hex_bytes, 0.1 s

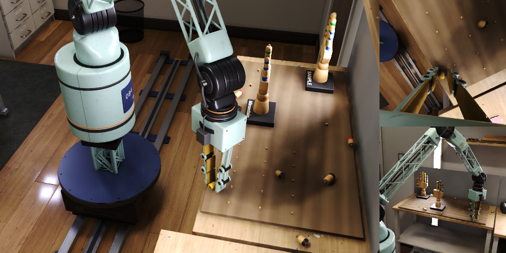R 71 876 830, 0 100 0, 66 0 -75, 31. Base. Camera 917, 0 64 77, 100 0 0

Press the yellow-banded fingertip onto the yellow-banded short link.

800800800800800800FFF800800800
